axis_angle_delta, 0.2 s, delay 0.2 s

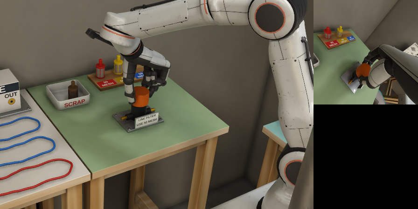R 596 121 94, 0 0 -100, 33 -94 0, 47, tips 22 31 177, 34 100 178, 8 99 178, -14 58 85, -30 58 77. Camera -466 824 873, 68 -49 -54, -54 -84 8

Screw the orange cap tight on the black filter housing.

position: 0.1 -0.1 0.1; rotation: -0.01 0.02 -1.00 42.4; gripper: 3.2; thumb: 0.3 3.9 -1.2; index: -0.3 -2.0 -0.5; middle: 0.0 -1.8 -0.6; ring: 0.0 0.1 -0.5; little: -0.1 0.2 -0.5
